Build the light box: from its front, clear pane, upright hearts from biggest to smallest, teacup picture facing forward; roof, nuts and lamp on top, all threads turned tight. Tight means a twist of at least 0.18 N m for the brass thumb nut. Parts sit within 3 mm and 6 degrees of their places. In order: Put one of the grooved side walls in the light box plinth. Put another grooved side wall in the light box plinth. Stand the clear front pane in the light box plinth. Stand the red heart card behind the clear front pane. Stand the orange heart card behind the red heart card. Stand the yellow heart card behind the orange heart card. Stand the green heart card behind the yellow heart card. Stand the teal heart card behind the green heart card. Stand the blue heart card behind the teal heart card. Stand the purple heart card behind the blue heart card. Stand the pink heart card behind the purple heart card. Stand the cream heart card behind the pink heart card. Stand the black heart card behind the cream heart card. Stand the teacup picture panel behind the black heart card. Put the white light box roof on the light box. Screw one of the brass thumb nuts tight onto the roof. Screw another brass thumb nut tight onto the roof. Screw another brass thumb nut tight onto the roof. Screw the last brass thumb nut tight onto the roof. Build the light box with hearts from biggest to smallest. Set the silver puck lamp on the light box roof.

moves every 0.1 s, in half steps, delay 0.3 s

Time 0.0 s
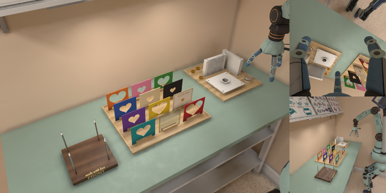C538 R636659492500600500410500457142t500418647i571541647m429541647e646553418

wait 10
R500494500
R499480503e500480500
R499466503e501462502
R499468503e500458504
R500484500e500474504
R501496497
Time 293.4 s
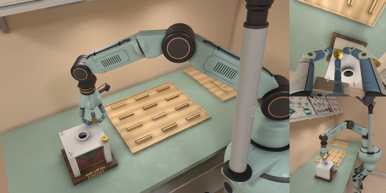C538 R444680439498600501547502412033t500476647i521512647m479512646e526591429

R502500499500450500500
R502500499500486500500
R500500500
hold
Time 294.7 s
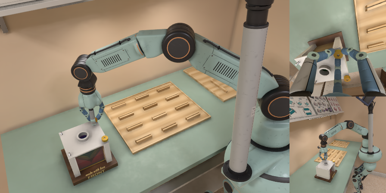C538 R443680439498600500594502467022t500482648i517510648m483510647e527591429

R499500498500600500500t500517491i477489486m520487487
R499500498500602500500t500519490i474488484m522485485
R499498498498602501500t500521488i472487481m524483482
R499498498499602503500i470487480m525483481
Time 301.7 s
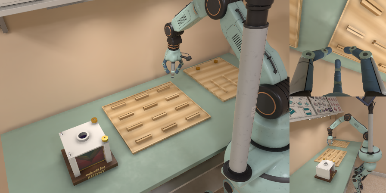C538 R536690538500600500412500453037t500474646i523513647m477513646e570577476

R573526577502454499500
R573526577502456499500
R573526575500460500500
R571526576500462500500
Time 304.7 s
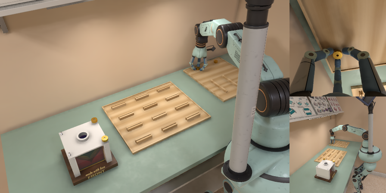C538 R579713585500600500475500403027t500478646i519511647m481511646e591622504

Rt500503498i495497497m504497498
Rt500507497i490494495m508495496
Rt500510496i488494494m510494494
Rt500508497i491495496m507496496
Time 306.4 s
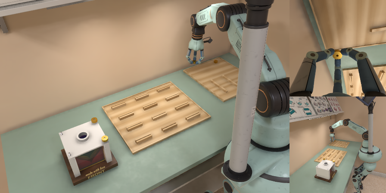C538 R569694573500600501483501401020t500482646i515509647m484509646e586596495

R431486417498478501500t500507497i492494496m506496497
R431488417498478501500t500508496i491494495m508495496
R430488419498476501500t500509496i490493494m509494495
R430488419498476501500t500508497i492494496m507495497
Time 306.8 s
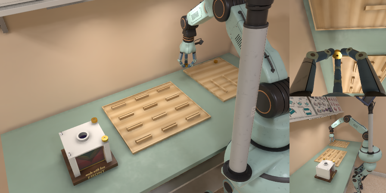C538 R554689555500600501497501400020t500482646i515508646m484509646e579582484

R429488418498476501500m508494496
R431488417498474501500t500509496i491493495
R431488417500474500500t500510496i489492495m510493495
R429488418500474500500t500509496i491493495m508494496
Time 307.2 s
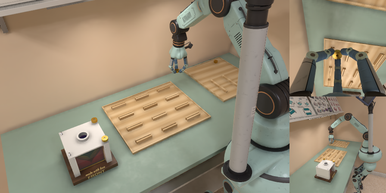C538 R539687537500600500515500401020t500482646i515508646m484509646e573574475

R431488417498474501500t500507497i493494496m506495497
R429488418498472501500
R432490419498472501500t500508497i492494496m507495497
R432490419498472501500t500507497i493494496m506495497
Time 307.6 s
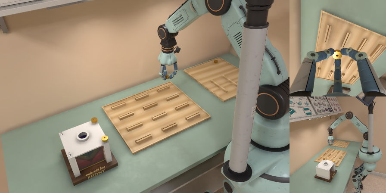C538 R522684517500600501536500407020t500482646i515508647m484509646e566568463

R429488418500472500500
R429488418500474500500
R431490417498474501500
R431490417498474501500
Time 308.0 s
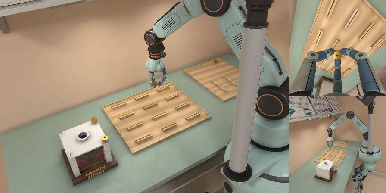C538 R509682501500600500553500415020t500481647i515508647m484509646e561566457

R432490419498474501500t500509496i492494495m508494495
R429488418498472501500t500508496i493494496m507495496
R429488418500472500500t500508497
R431490417500474500500i492494496
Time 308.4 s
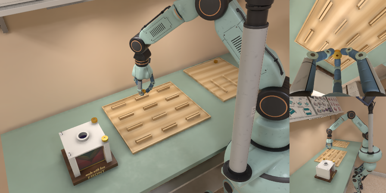C538 R492679481500600500571500429020t500481647i515508647m484509646e553567447

R431490417499476503500i493494497m506495497
R432490419499476503500
R431488417498476501500
R430490415500476500500
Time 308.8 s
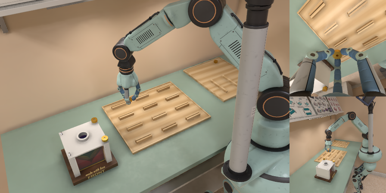C538 R478677465501600501582500443020t500481647i515508646m484509646e547569442

R431490417500478500500
R432490419498480501500
R432490419498480501500t500508496i492494495
R431490417499480503500
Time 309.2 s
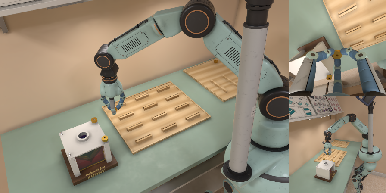C538 R461674444501600501592500461020t500481647i515508647m484509646e537576431

R431490417501482502500
R432492421500484500500i493494497
R443494434500488500500t500509496i492493496m507494496
R458496450499492503500t500510496i491493495m509494496
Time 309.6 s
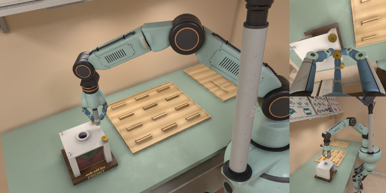C538 R446672427500600500597500475020t500481646i515508646m484509646e527587422

R478496474499496503500t500511495i489492494m510493495
hold
Rt500509496i492493495m508494496
Rt500508497i493494496m506495497
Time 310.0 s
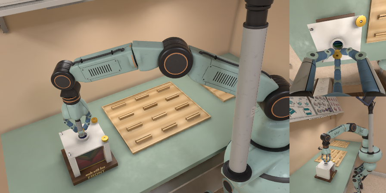C538 R435671413500600500599500484020t500481646i515508647m484509646e521599415

hold
B496505500
B490513500
B484521500
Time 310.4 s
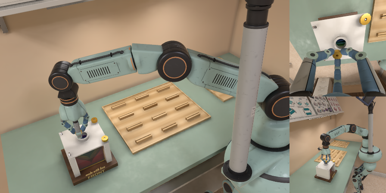C538 R435671413500600500599500484020t500481646i515508647m484509646e521599415

B481526500
B480527500
B483522500
B488515500
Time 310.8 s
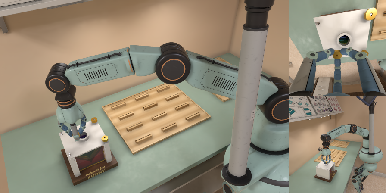C538 R432670408500600500599500484020t500481646i515508647m484509646e519599410

B495507500
hold
hold
hold
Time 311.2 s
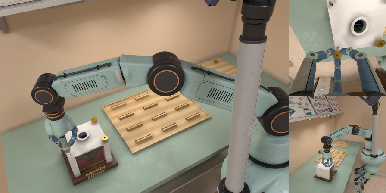C538 R427671395500600500599500484020t500481647i515508647m484509646e513599398

hold
hold
hold
hold
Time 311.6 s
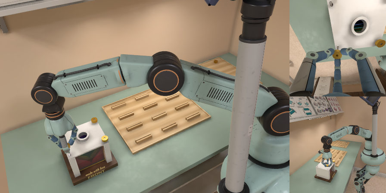C538 R427671397500600500599500484020t500481647i515508647m484509646e513599398

hold
hold
hold
Rt500509496i494494497m505495497
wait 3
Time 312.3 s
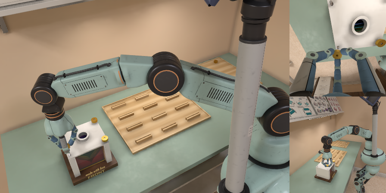C538 R427671396500600500599500484020t500481646i515508647m484509646e513599398

R503510501
R504520500
R503524501
R500520500
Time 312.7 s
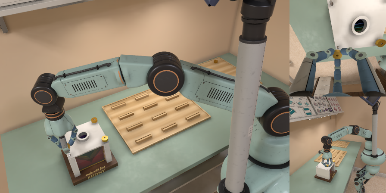C538 R427671396500600500599500484020t500481646i515508647m484509646e513599398

R500514500
hold
hold
hold
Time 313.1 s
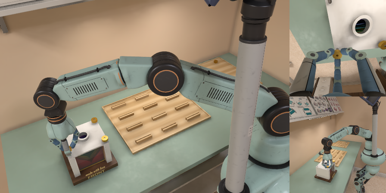C538 R428675396500600500599500484020t500481646i515508647m484509646e513599399

R500502500
R500506500
R500510500
R500512500
R500512500
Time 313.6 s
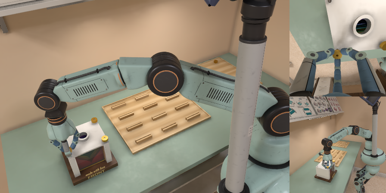C538 R428676396500600500599500484020t500481646i515508647m484509646e513599399

R500510500
R500510500
R500508500
R500500500i493493496m506495497
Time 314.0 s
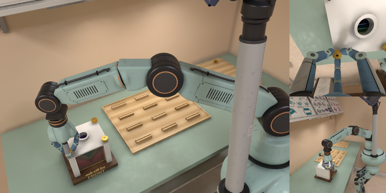C538 R428679396500600500599500484020t500481646i515508647m484509646e513600399

Rt500509496m507494497
R500500500
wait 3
R500500500500502500500i494494496m506495497
R500500500500518500500
R500500500500540500500
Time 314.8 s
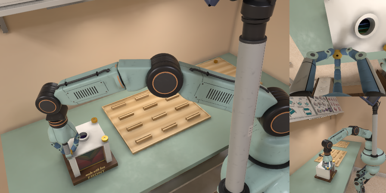C538 R428679396500600500599500484020t500482646i515508647m484509646e513600399

R501500502500568500500m505495497
R501500502500594500500
R501500502500606500500i493494496m506494496
R500500500500608500500t500510496i492493496m508493496
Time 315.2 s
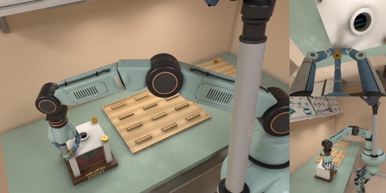C538 R428679396500600500593500463020t500482646i516508647m484509646e513600399

R501500502500608500500t500510495i490492495m509492495
R501500502500608500500t500511495
R501500502500608500500i490492494
R501500502500610500500
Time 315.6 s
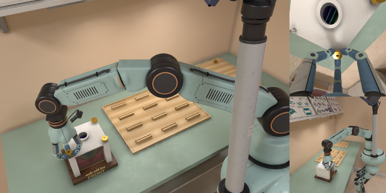C538 R428679396500600500540500408020t500482646i515508647m484509646e513600399

R501500502500612500500m510491494
R501500502500610500500
R501500502500610500500
R501500502500608500500
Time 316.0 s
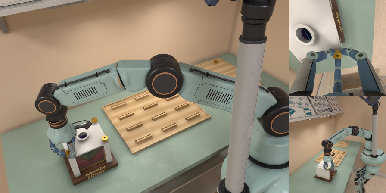C538 R428679396500600500461500408020t500483646i515509647m484510646e513601398

R501500502500608500500
R503500501500610500500
R503500501500608500500
R503500501500610500500i489492494m508490495
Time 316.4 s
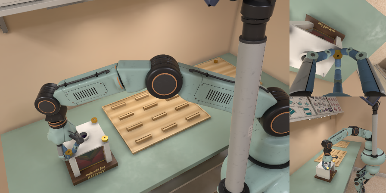C538 R427679396500600500406500465020t500483646i516509647m484510646e512601398

R502500499500610500500
R502500499500610500500
R502500499500608500500
R503500501498610501500
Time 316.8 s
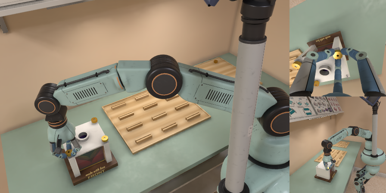C538 R427679396500600500416500554020t500483646i516508647m485510646e512601398

R502500499498610501500
R502498499500608500500
R502498499500608500500
R502500499500608500500
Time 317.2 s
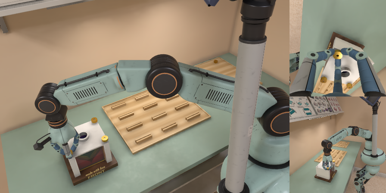C538 R427679396500600499481501598020t500483646i516508647m485510646e513601399

R502500499500610500500
R500498500500610500500
R499498498500610500500
R499500498500606500500
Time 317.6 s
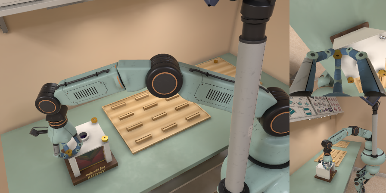C538 R427679396500600500550500587020t500482646i516508647m485509646e513601399

R502500499500572500500
R500498500500530500500
Rt500509496i490494495m506492496
Ri491494496
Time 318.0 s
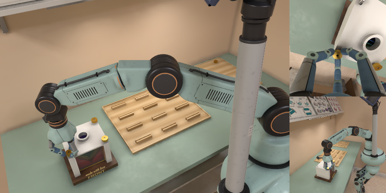C538 R428679396500600500597500524020t500482646i516508646m484509646e513601399

R499500498t500508497i492495496m505493497
Rt500503499i497498499m502497499
R500500500501498502500t500499500i501500500m499500500
R500500500501490502500t500497500i503501500m498501500
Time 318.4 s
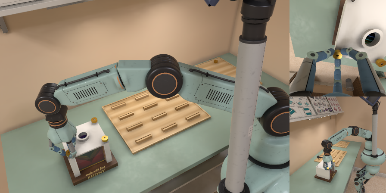C538 R427679396500600500598500521020t500482646i515509647m484509646e513601399

R499500498500476500500t500496500i504502500m496502500
R499500498500442500500
R500500500500406500500m498501500
R501500502500388500500t500499500i502501500
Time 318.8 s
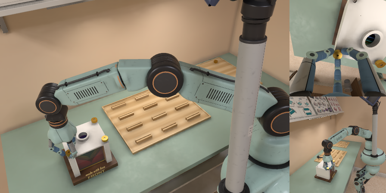C538 R427679396499600500596501527024t500480646i517510647m482510646e513600399

R500502500502382499500t500499500m499501500
R500502500502378499500
R500500500500380500500t500499500i501501500
R500498500499380498500t500499500
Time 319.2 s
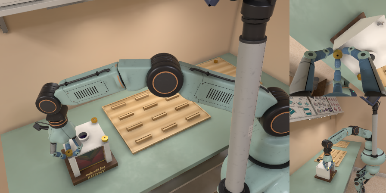C538 R427679396499600500547500588030t500477646i520511647m480511646e513600399

R500500500500380500500
R500502500500382500500
R500498500500380500500
R500500500500380500500
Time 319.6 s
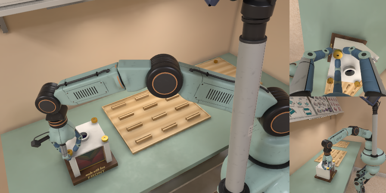C538 R427679396500600499460500592032t500476646i521512647m479512646e513601399

R500500500502378499500
R500500500502382499500
R499500498500382500500
R500500500500380500500
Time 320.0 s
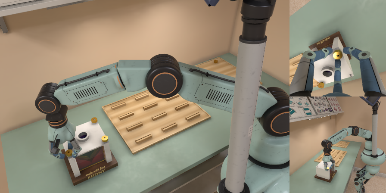C538 R427679396500600499407500536033t500476646i521512647m479512646e513601399

R500500500500380500500
R500500500502380499500
R500500500502382499500
R500500500500380500500
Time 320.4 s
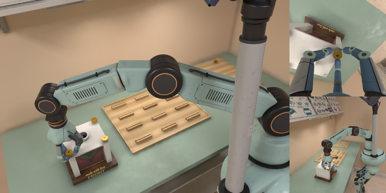C538 R427679396500600500414500450033t500476646i521512647m479512646e512601398

R500500500500380500500
R500500500502382499500
R499500498502380499500
R500500500500382500500
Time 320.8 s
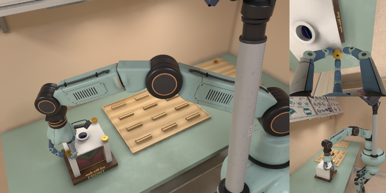C538 R427679396500600500496500400033t500476646i521512647m479512646e512601398

R500500500500382500500
R500500500500380500500
R500500500500384500500
R498500501500420500500
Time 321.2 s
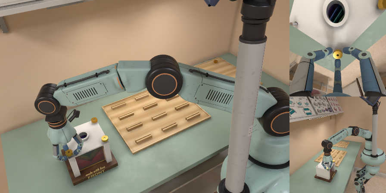C538 R427679396500600500568500427033t500476646i521512647m479512646e512601398

R498500501500468500500
R500500500
hold
Rt500503500i496498499m503499500
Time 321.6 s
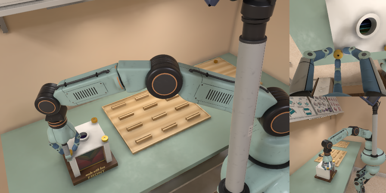C538 R427679396500600500599500487033t500476646i521512647m479512646e512601398

R500500500500502500500t500505500i495497499m504498500
R500498500500504500500i495497500
R502498499500510500500t500505500i496498500m504498500
R502500499500522500500t500505500i496498500m504498500
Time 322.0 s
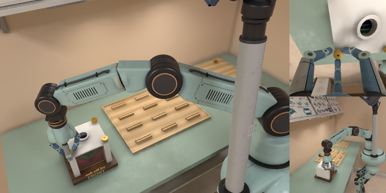C538 R427679396500600500599500487028t500478646i519511646m481511646e512601398

R500500500500552500500t500499500i500501500m504498500
R500500500500584500500t500500499m501499500
R500502500500600500500t500505498i494497497m504497498
R500500500500606500500t500509497i489494495m508494496
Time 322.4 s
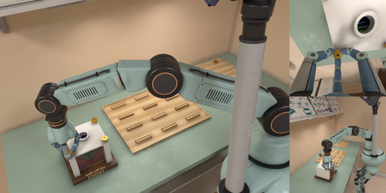C538 R427679396500600500594500467022t500481647i517509647m484510647e513601398

R500500500500608500500t500512496i486492493m512492493
R500500500500606500500
R500500500500606500500
R500500500500604500500t500510495m510491494
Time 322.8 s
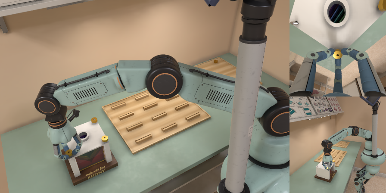C538 R427679396500600500544500410020t500482647i516509646m486510646e512601398

R500500500500606500500
R500498500500606500500
R500498500500606500500
R500500500500606500500
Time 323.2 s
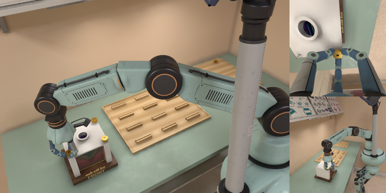C538 R427679396500600501467501406019t500482646i515509646m486510646e512602398

R502498499501606502500
R502498499501606502500
R500498500498608501500
R500498500498608501500
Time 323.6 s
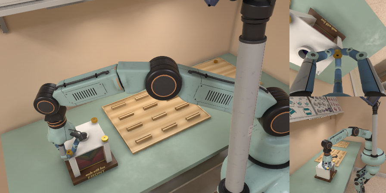C538 R427679396501600501414501448019t500482646i515509646m486510646e512602398

R500498500500604500500
R500498500500604500500
R499498498500606500500
R501498497500608500500
